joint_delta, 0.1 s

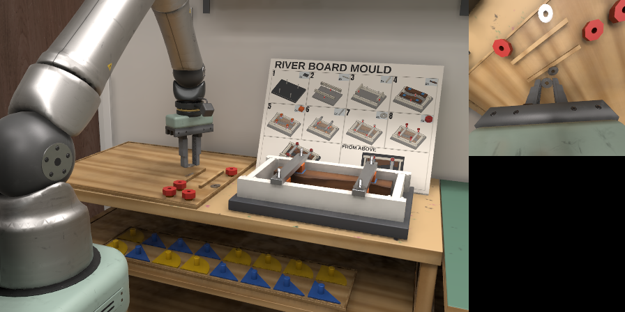R joints 7 40 17 93 -14 49 -45, 600 42 40, 0 0 -100, -86 51 0, 23. Torso joints 471. Base. Camera -430 -472 375, 90 35 -27, 36 -93 2

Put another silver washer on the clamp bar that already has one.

R545479506484509537451490 B500500500
